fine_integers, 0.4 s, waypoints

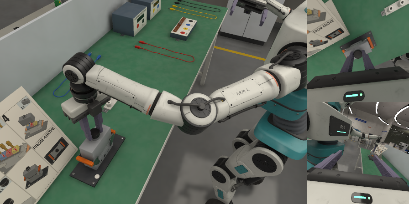R 341 -148 308, -33 94 -7, 93 33 14, 128. L 427 658 148, 1 0 -100, 1 -100 0, 32. Base. Camera 3 877 753, 45 -54 -71, -74 -67 4
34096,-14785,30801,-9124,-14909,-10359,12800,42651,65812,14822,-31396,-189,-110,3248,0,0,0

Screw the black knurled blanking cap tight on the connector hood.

34046,-14791,30824,-9125,-14914,-10360,12800,42445,65876,14718,-28440,13316,-92,2453,-1,11,1
